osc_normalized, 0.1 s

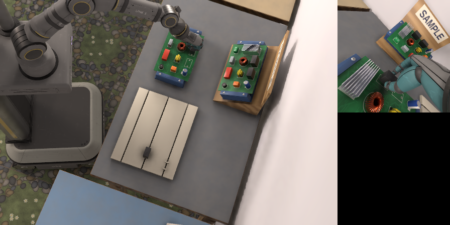R 653 37 59, 1 2 -100, 91 -41 0, 7, tips 13 26 105, 13 54 105, 5 37 53. Base. Camera 437 -818 1687, 6 34 -94, 100 -6 4

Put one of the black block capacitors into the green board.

[0.005, 0.000, -0.011, 0.000, 0.000, 0.000, 1.00, 0.000, 0.000, 0.000, 0.000, 0.000, 0.000, 0.000, 0.000, 0.000, 0.000, 0.000, 0.000]
